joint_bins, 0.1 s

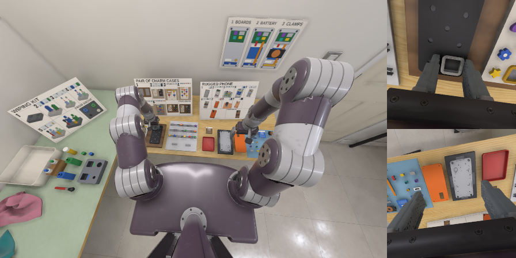R joints 11 13 29 121 0 17 -11, 337 -241 1050, 0 0 -100, 0 100 0, 94. L joints 18 72 12 75 -1 20 -19, 485 330 840, 1 1 -100, 2 100 1, 40. Torso joints 848. Base. Camera 9 5 1706, 48 3 -88, 6 -100 0

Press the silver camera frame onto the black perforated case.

128 128 128 128 128 128 128 255 128 128 128 128 128 128 128 132 128 128 128 128
